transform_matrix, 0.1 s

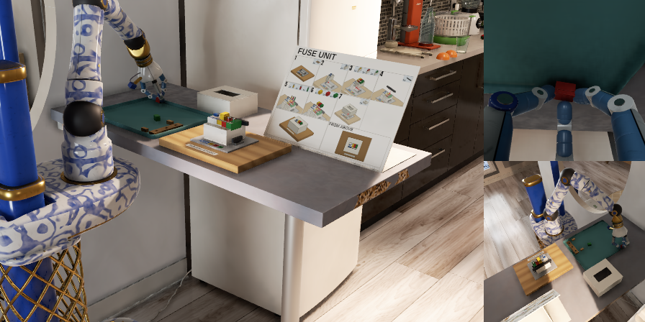R 542 256 27, 42 2 -91, 39 90 20, 14, tips 0 -20 146, 13 12 145, -6 4 140. Base. Camera -803 -1394 614, 68 63 -37, 68 -73 1
matrix: -0.820 0.387 0.421 0.542 0.437 0.899 0.024 0.256 -0.369 0.204 -0.907 0.027; gripper: 0.014; thumb: 0.000 -0.020 0.146; index: 0.013 0.012 0.145; middle: -0.006 0.004 0.140
base: 0.000 0.000 0.000

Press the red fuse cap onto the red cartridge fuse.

matrix: -0.820 0.387 0.422 0.542 0.437 0.899 0.024 0.256 -0.370 0.204 -0.906 0.030; gripper: 0.000; thumb: 0.000 -0.011 0.142; index: 0.006 0.000 0.141; middle: -0.005 0.003 0.141
